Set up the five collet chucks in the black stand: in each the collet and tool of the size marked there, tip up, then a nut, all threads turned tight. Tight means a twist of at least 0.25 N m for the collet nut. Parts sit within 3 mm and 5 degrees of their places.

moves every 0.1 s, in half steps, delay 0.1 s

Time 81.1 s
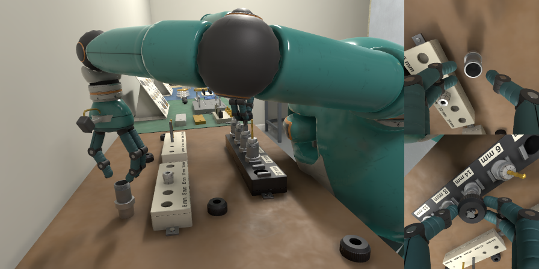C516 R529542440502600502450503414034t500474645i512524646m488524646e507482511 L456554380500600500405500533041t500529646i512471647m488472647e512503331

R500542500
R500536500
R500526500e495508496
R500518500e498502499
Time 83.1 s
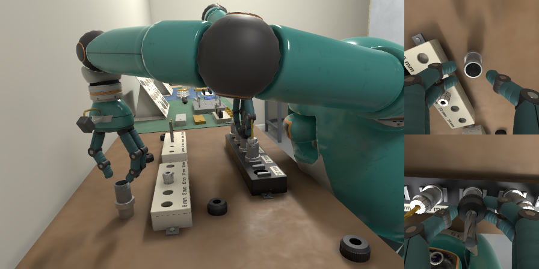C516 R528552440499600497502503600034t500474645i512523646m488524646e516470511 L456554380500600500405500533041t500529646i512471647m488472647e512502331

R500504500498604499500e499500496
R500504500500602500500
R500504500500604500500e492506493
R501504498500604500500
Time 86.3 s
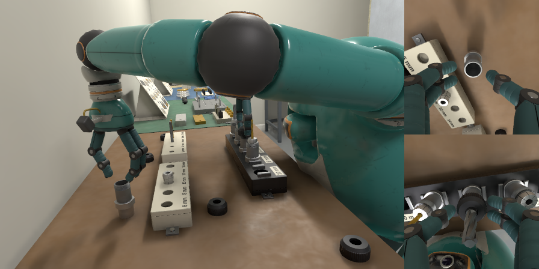C516 R529553441501600498482502598045t500468646i512530646m488530646e505488512 L456554380500600500405500532041t500529646i512471647m488472647e512502331

R500500500500390500500
R500500500500392500500
R500500500500390500500
R500500500500390500500e488524492
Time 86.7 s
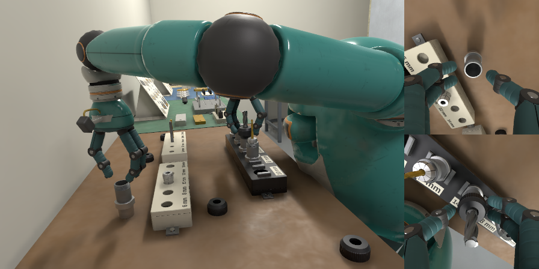C516 R529553441502600499421502561045t500468646i512530646m488530646e503492512 L456554380500600500405500533041t500529646i512471647m488472647e512502331

R500500500500392500500
R500500500500392500500
R500500500501390498500e487526488
R500500500501390498500
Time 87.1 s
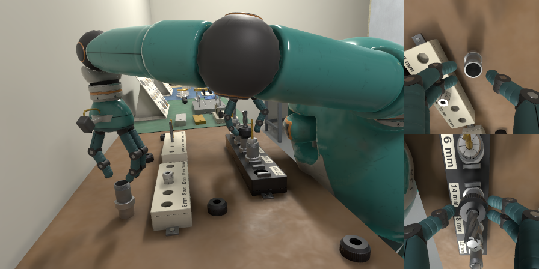C516 R529553441503600501404503472045t500468646i512530646m488530646e499499509 L456554380500600500405500532041t500529646i512471647m488472647e512502331

R500500500500390500500
R500502500498390499500t500504500i500496500m500496500e491526489
R500500500500390500500t500505500
R500500500500400500500t500505500i500496500m500495500
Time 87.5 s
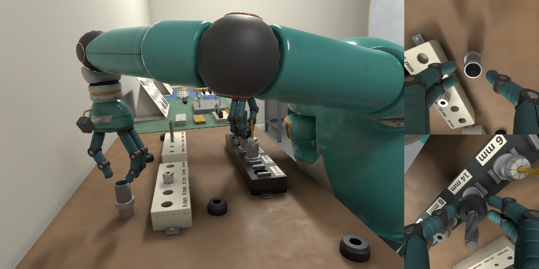C516 R529553441501600502447503415042t500470646i512529646m488529646e498504507 L456554380500600500405500533041t500529646i512471647m488472647e512503331

R500500500500436500500t500505500i500496500m500496500
Rt500501500i500496500m500496500
Ri500496500m500501500
Rt500505499i500498500m500497500
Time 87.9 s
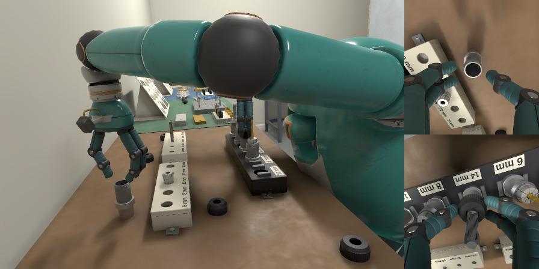C516 R529553441500600503483503401036t500473646i512525647m488526647e496508505 L456554380500600500405500533041t500529646i512471647m488472647e512503331

R500500500500508500500t500511496i500495498m500493498
R500500500500544500500t500515495i500491497m500489497e506480506
R501500498500584500500t500512497i500493498m500491498
R501500498500602500500t500511497m500492498
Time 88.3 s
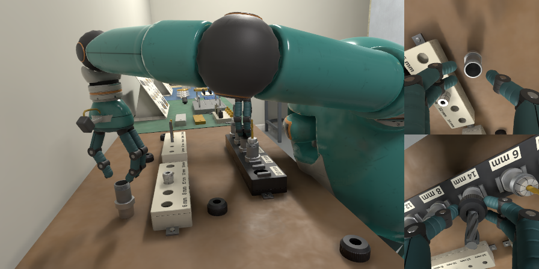C516 R529553441501600503452503412034t500475645i512524646m488525646e497505506 L456554380500600500405500533041t500529646i512471647m488472647e512502331

R500500500500604500500e510474516
R500500500500604500500
R500500500500606500500e513472512
R500500500500604500500
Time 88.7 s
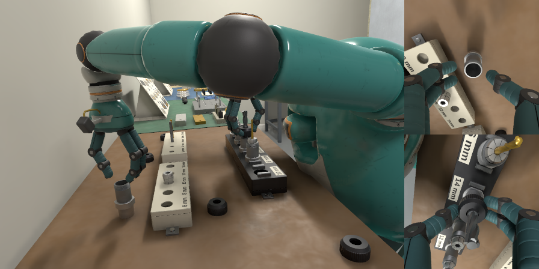C516 R529553441502600501407503464034t500475645i512525646m488526646e499501508 L456554380500600500405500533041t500529646i512471647m488472647e512503331

R500500500500604500500e513472512
R500500500501604498500
R500500500500604500500
R500500500500606500500e515472507
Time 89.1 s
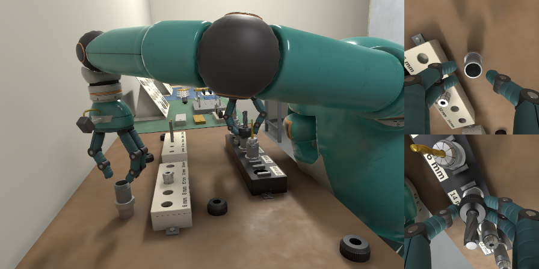C516 R529553440503600499409503541034t500475645i512525646m488526646e501495511 L456554380500600500405500533041t500529646i512471647m488472647e512502331

R502500501500606500500
R502500501500604500500
R500500500500604500500i500492498m500491498e513472504
R500500500500604500500t500513496i500491498m500490497
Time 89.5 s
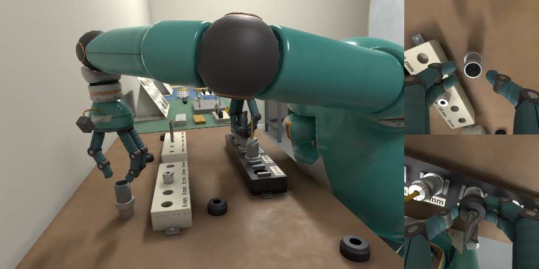C516 R528553440501600497475503597034t500475645i512525646m488526646e505488512 L456554380500600500405500532041t500529646i512471647m488472647e512502331

R502500501500606500500t500514495i500490497m500488497
R502500501500606500500t500513496i500491498m500490497e515470500
R502500501500606500500t500514496i500490497m500489497
R502500501500604500500t500515495i500489497m500488497
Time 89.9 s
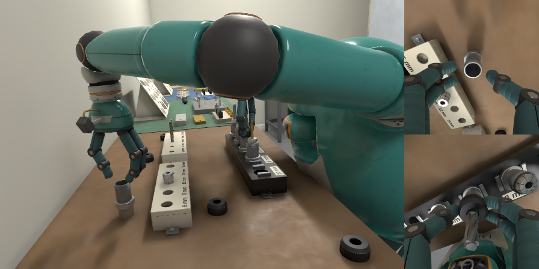C516 R528553441498600498553503585033t500475645i512525646m488525646e508482512 L456554380500600500405500533041t500529646i512471647m488472647e512503331

R502500501500604500500e513474493
R500500500500606500500
R500500500500606500500e515472492
R500500500500604500500t500512496i500491498m500490497
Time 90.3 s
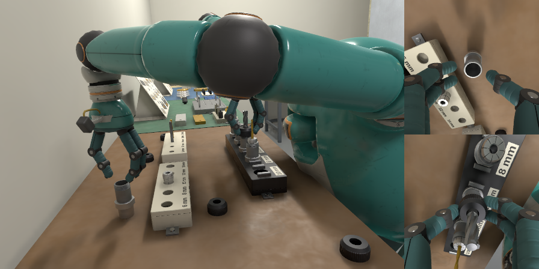C516 R528553441497600499595503531033t500475645i512524646m488525646e510478511 L456554380500600500405500533041t500529646i512471647m488472647e512503331

R502500501500604500500t500514496i500490498m500489497
R502500501500604500500t500510497i500493498m500492498e516472490
R500500500500600500500t500508498i500495499m500494499
R500500500500566500500t500503499i500498499m500498499
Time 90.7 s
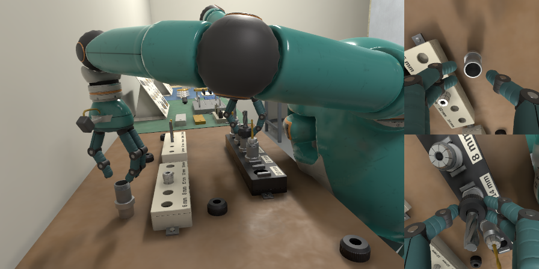C516 R528553441497600501589503455034t500475645i512524646m488525646e513472509 L456554380500600500405500532041t500529646i512471647m488472647e512503331

R500500500500526500500t500499500i500501500m500501500
R500500500500506500500t500498500i500502500m500502500
Rt500497500i500503500m500503500
Rt500496500i500504500m500504500
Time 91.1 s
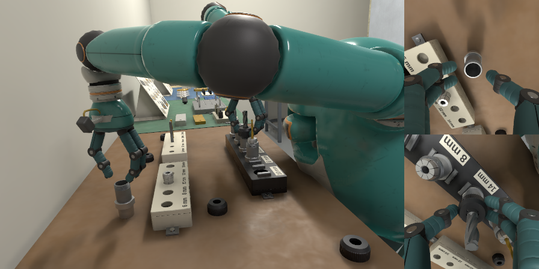C516 R528553441498600502578503437039t500472645i512527646m488528646e515470509 L456554380500600500405500533041t500529646i512471647m488472647e512503331

Rm500503500
R500500500500492500500
R500500500500454500500t500499500i500502500
R500500500500414500500t500499500e489518507
R498500499500396500500
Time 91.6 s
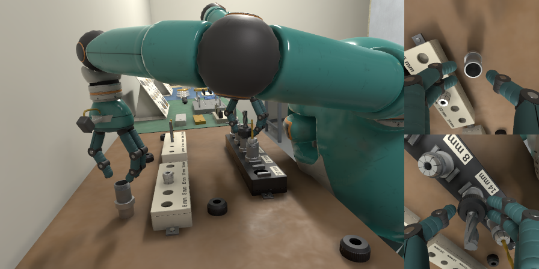C516 R529553441498600501591503458045t500469645i512530646m488530646e513472509 L456554380500600500405500533041t500529646i512471647m488472647e512503331

R498500499500394500500
R500500500500392500500e487526508
R501500498500392500500
R500500500500392500500
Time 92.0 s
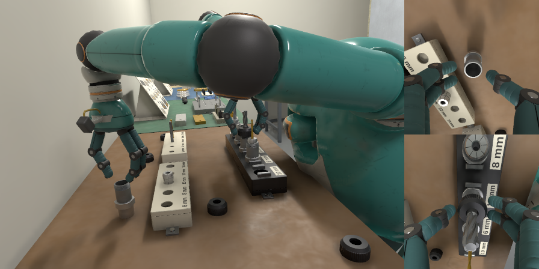C516 R528553441497600499593503537046t500468645i512531646m488530646e510478511 L456554380500600500405500533041t500529646i512471647m488472647e512503331

R500500500500392500500e487526507
R500500500500392500500
R503500499500392500500e489522503
R502502501500392500500
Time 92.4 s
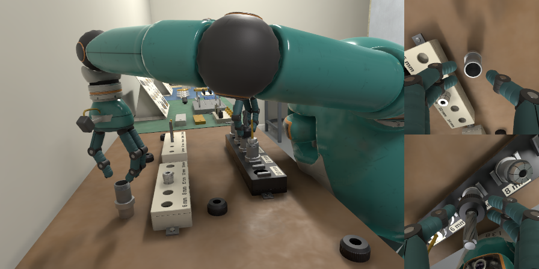C516 R528553441499600497536503593046t500468645i512531646m488530646e507484513 L456554380500600500405500532041t500529646i512471647m488472647e512502331

R500500500500392500500
R500500500500392500500e487526500
R501500498500390500500
R501500498500392500500
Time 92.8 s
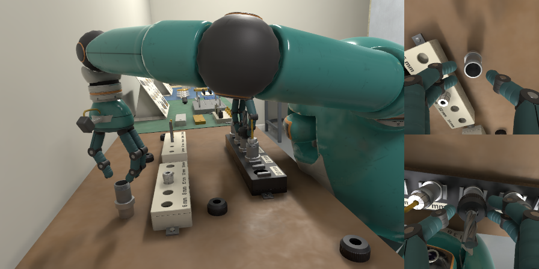C516 R529553441501600498456503590046t500468645i512531646m488530646e504490512 L456554380500600500405500533041t500529646i512471647m488472647e512502331

R500500500500392500500e489522494
R499500502500392500500
R502500501500392500500
R500502500500394500500e487528489
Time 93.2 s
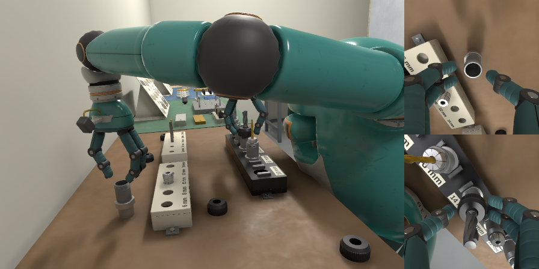C516 R529553441502600499404503528046t500468645i512531646m488530646e501496511 L456554380500600500405500533041t500529646i512471647m488472647e512503331

R500502500500394500500
R500500500500392500500e488522490
R500500500500392500500
R500500500500392500500
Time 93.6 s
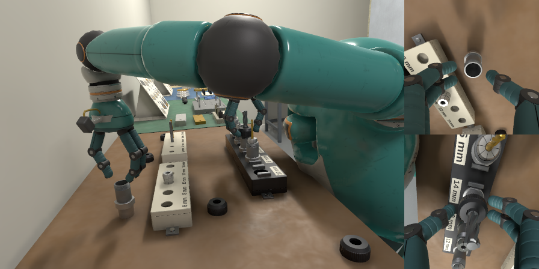C516 R529553441502600501414502449046t500468645i512531646m488530646e499502508 L456554380500600500405500532041t500529646i512471647m488472647e512502331

R500500500500392500500t500504500i500496500m500496500e490526486
R500500500500392500500t500505500m500495500
R500500500500398500500t500505500i500496500
R500500500500438500500t500505500i500496500m500495500
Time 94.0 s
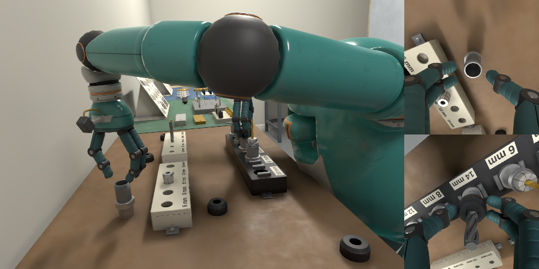C516 R529553441501600502479503402039t500472646i512528646m488527646e496508505 L456554380500600500405500532041t500529646i512471647m488472647e512503331

Rt500500499i500496500m500499500
Rt500499500i500496500m500501500
R500500500500500500500t500502500i500501500m500499500
Rt500508498i500497499m500495499
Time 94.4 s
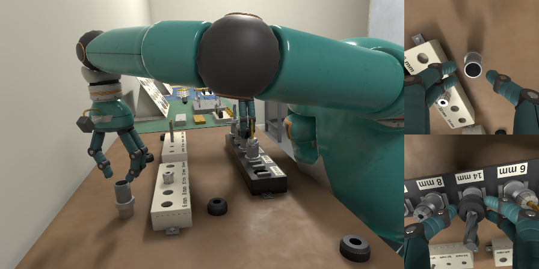C516 R529553441500600503497503400037t500472646i512525646m488527647e496509505 L456554380500600500405500533041t500529646i512471647m488472647e512503331

R500500500500508500500t500511497i500495498m500493498
R500500500500546500500t500509498i500495499e506480506
R500500500500586500500t500509498i500494499m500492498
R500500500500604500500t500511497i500493499m500492498
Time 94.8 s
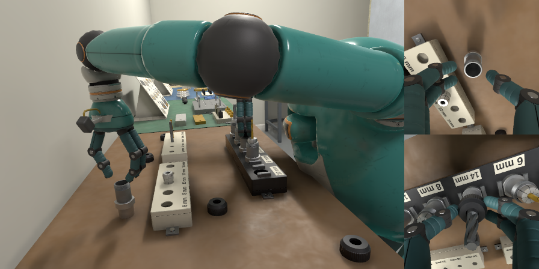C516 R529553441501600502463502407034t500474645i512525646m488526646e497506506 L456554380500600500405500533041t500529646i512471647m488472647e512502331

R500500500500606500500e512470510
R500500500500608500500
R500500500500608500500
R500500500500608500500e512474508
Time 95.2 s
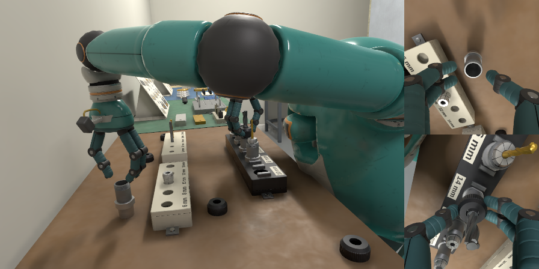C516 R529553441502600501412502453034t500474645i512524646m488526646e499501508 L456554380500600500405500533041t500529646i512471647m488472647e512503331

R500500500500608500500i500493498
R500500500500606500500e514470509
R500500500500606500500
R500500500500608500500
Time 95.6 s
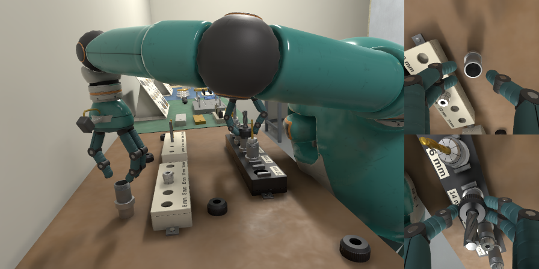C516 R529553441502600499405502533034t500474645i512524646m488526646e501496511 L456554380500600500405500533041t500529646i512471647m488472647e512503331

R500500500500608500500e514470509
R500500500500608500500
R500500500500606500500
R500500500500608500500e514470502
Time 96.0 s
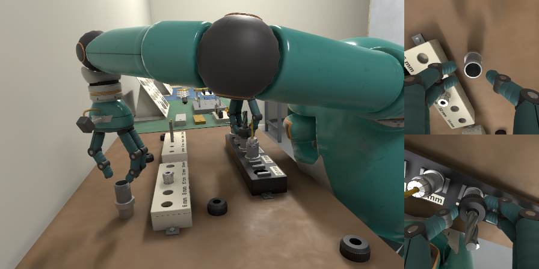C516 R528553440500600498469502595034t500474645i512524646m488526646e505489512 L456554380500600500405500533041t500529646i512471647m488472647e512503331

R500500500500608500500
R500500500500608500500
R500500500500606500500e513472498
R502500501500608500500
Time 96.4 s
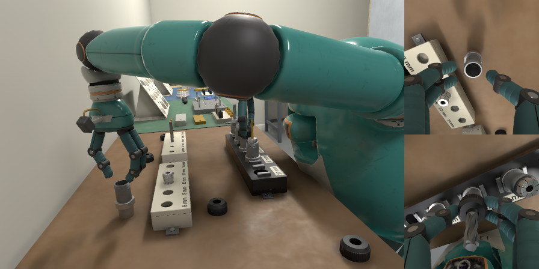C516 R528553441499600498539502592034t500475645i512524646m488526646e507484512 L456554380500600500405500532041t500529646i512471647m488472647e512503331

R502500501500608500500t500510497
R500500500500608500500e513474493
R500500500500608500500t500512497i500492498m500491498
R500500500500606500500t500510497i500493498m500492498
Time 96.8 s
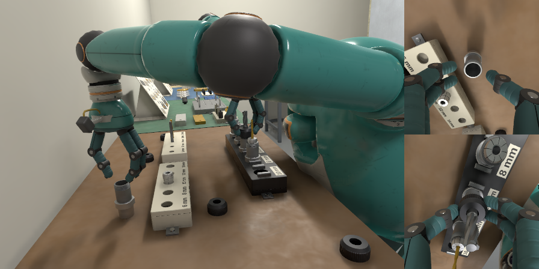C516 R528553441498600500597502524034t500474645i512524646m488525646e511477511 L456554380500600500405500533041t500529646i512471647m488472647e512502331

R500500500500606500500e516472490
R500500500500608500500
R500500500500602500500t500508498i500495499m500494499
R500500500500566500500t500503500i500498500m500498500
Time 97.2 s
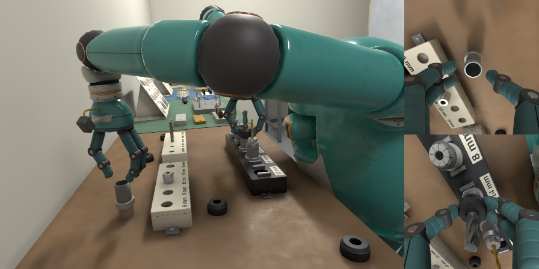C516 R528553441498600501590502456034t500474645i512524646m488525646e513472509 L456554380500600500405500533041t500529646i512471647m488472647e512502331

R500500500499528502500t500499500i500501500m500501500
Rt500498500i500502500m500502500
Rt500497500i500503500m500503500
Rt500496500i500504500m500504500
Rm500502500
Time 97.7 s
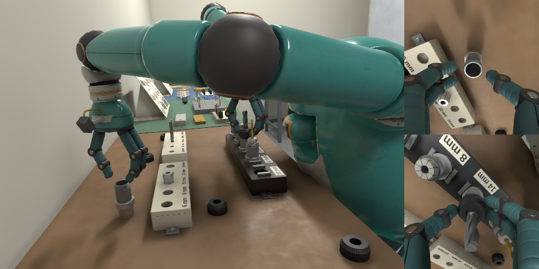C516 R528553441498600501578503438043t500470646i512529646m488530647e514470509 L456554380500600500405500533041t500529646i512471647m488472647e512502331

Rm500502500
R500500500500492500500
R500500500501454498500t500499500i500501500e497506501
R500500500501414498500
R500500500500396500500
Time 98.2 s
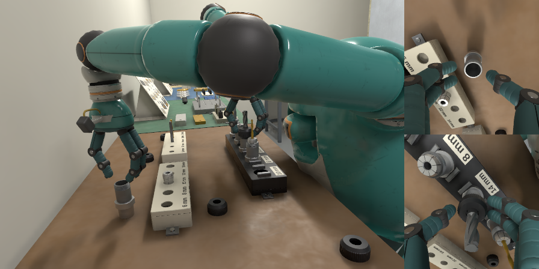C516 R528553441498600501591502458045t500468646i512530646m488531647e513472509 L456554380500600500405500533041t500529646i512471647m488472647e512503331

R500500500500392500500
R500500500500390500500e487526508
R500500500498392499500
R500500500498392499500
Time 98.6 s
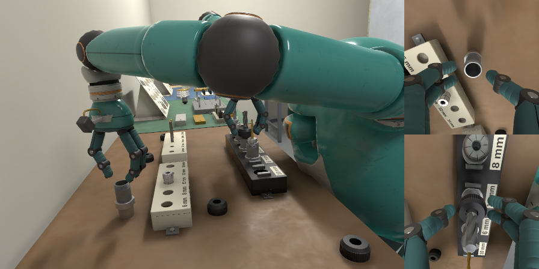C516 R528553441498600499592502538046t500468646i512530646m488531647e510479512 L456554380500600500405500533041t500529646i512471647m488472647e512503331

R500500500500392500500e488522505
R500500500500392500500
R501500498500392500500
R500502500500392500500e487526500
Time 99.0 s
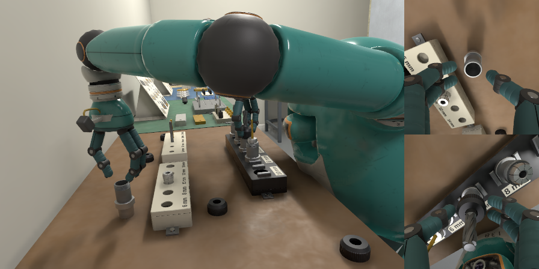C516 R528553441499600498545502589046t500468646i512530646m488531647e508483513 L456554380500600500405500533041t500529646i512471647m488472647e512502331

R500502500500392500500
R502500501500392500500
R503500499499392497500e488524498
R501500498499392497500
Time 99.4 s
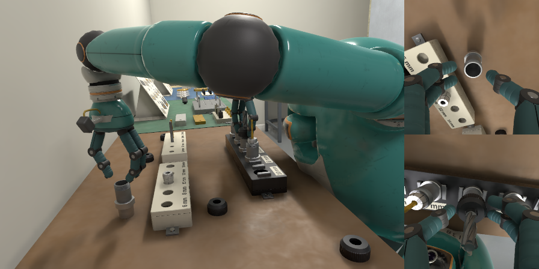C516 R529553441501600498465502593046t500468646i512530646m488531647e504489512 L456554380500600500405500533041t500529646i512471647m488472647e512503331

R500500500500392500500
R500500500500390500500e486526491
R500500500500392500500
R500500500498392499500
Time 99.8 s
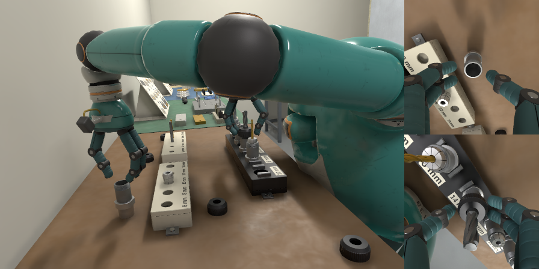C516 R529553441503600500404503527046t500468646i512530646m488531647e501496510 L456554380500600500405500533041t500529646i512471647m488472647e512503331

R500500500498392499500e488526490
R499500502500392500500
R500500500500392500500e490522486
R500502500500392500500
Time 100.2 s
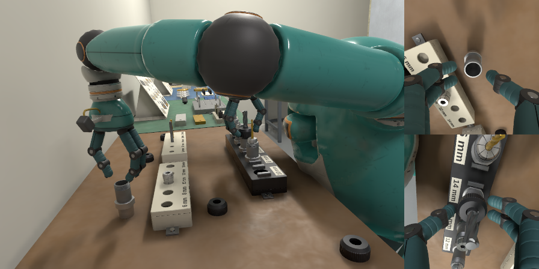C516 R529553441502600502415503448046t500468646i512530646m488531647e498502508 L456554380500600500405500533041t500529646i512471647m488472647e512503331

R500500500500392500500t500505500i500496500m500496500
R500500500500390500500i500495500m500495500e491524489
R500500500500398500500t500505500m500495500
R500500500500438500500t500505500i500495500m500495500
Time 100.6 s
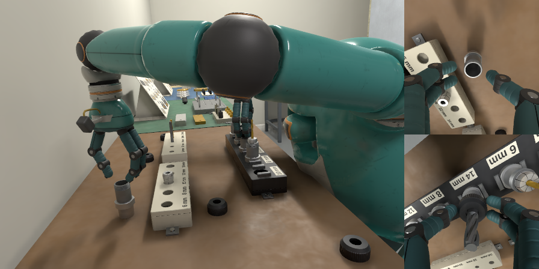C516 R528553441500600503480503402038t500472646i512527646m488527647e496508505 L456554380500600500405500533041t500529646i512471647m488472647e512502331

Rt500501500i500495500m500499500
R500500500500496500500t500502499i500499500
Rt500508498i500496499m500495499
Rt500514496i500492498m500490498
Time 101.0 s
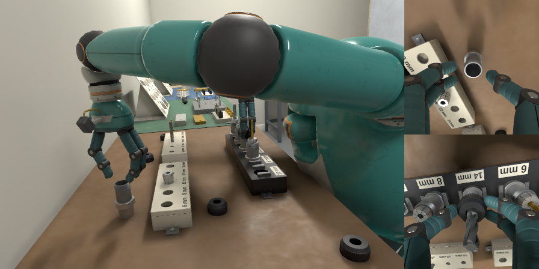C516 R529553441500600503498503400037t500473646i512525647m488527647e496509505 L456554380500600500405500533041t500529646i512471647m488472647e512502331

R500500500500508500500t500517495i500489497m500487497
R500500500500546500500
R500500500501588498500i500488496m500487496e509474511
R500500500501604498500t500516495
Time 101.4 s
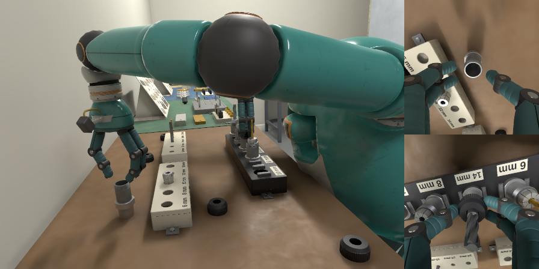C516 R529553441501600503474503403034t500475646i512524646m488526647e497506506 L456554380500600500405500533041t500529646i512471647m488472647e512502331

R500500500500608500500i500488497
R500500500502608501500e510472509
R500500500502608501500
R500500500500608500500e513474512
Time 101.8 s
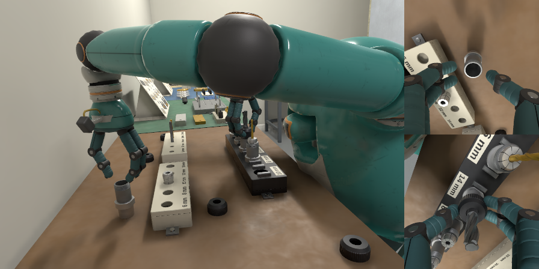C516 R529553441503600502412503453034t500475646i512524646m488525646e499501509 L456554380500600500405500533041t500529646i512471647m488472647e512503331

R500500500500608500500
R500500500500608500500e513474512
R500500500500608500500
R500500500500606500500e513474512
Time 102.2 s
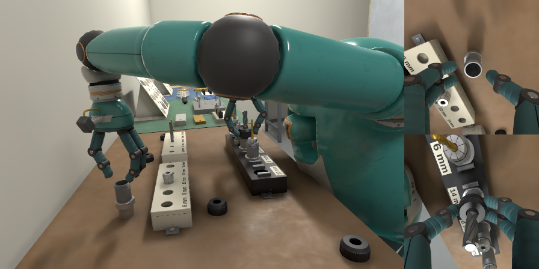C516 R529553441503600499405503533034t500475646i512524646m488525646e502495511 L456554380500600500405500533041t500529646i512471647m488472647e512503331

R500500500500608500500
R500500500500608500500e515470507
R500500500500606500500
R499500502500608500500
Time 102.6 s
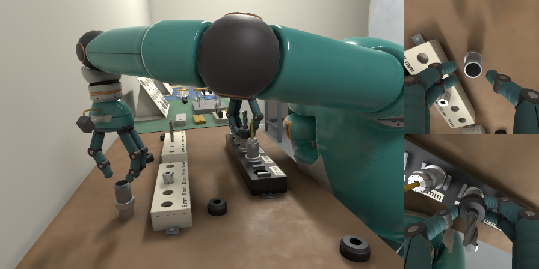C516 R528553441501600497459503591034t500475646i512524646m488525646e505489513 L456554380500600500405500533041t500529646i512471647m488472647e512502331

R499500502500608500500e515472500
R500500500500610500500
R500500500500608500500
R499500502501608498500e514472494
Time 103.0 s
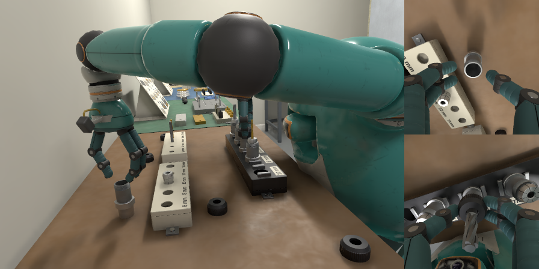C516 R528553441499600497539503592033t500475646i512524646m488525646e507483513 L456554380500600500405500533041t500529646i512471647m488472647e512502331

R499500502500608500500
R500500500502608501500
R500500500500608500500e514472490
R499500502500608500500
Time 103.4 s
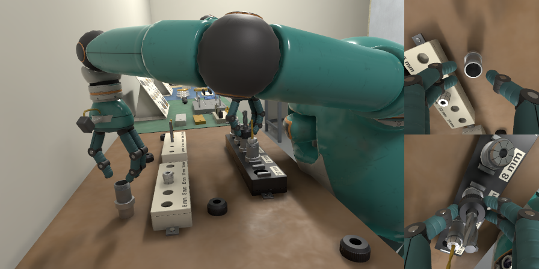C516 R528554441497600499590503543033t500475646i512524646m488525646e509479511 L456554380500600500405500533041t500529646i512471647m488472647e512502331

R499500502500610500500
R500500500500608500500e516472490
R499500502500600500500t500512497i500491498m500490498
R499500502500564500500t500504499i500497499m500497499
